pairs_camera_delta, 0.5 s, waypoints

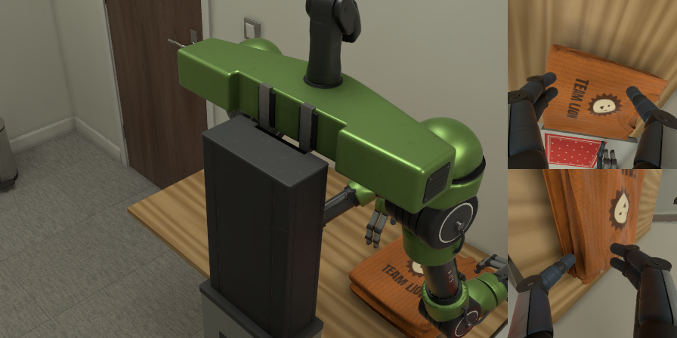R 634 301 1671, -50 23 84, -44 -90 -2, 50, tips 0 -34 146, 12 33 147, -12 33 147. L 365 174 1731, 0 81 58, 63 -45 63, 100, tips 0 59 146, 12 -58 147, -12 -58 146. Base. Camera 2109, 0 -82 -58

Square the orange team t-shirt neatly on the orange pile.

R: position x=+28 y=-12 z=+21 rotation rx=+1.5 ry=-0.2 rz=+1.2 thumb thumb_x=+0 thumb_y=+0 thumb_z=+0 index index_x=+0 index_y=+0 index_z=+0 middle middle_x=+0 middle_y=+1 middle_z=+0 | L: position x=+0 y=-1 z=+0 rotation rx=+0.0 ry=+0.9 rz=+0.2 grip=+1 thumb thumb_x=+0 thumb_y=+1 thumb_z=+0 index index_x=+0 index_y=+0 index_z=+0 middle middle_x=+0 middle_y=+0 middle_z=+1 | base forward=+0 left=+0 turn_left=+0.0
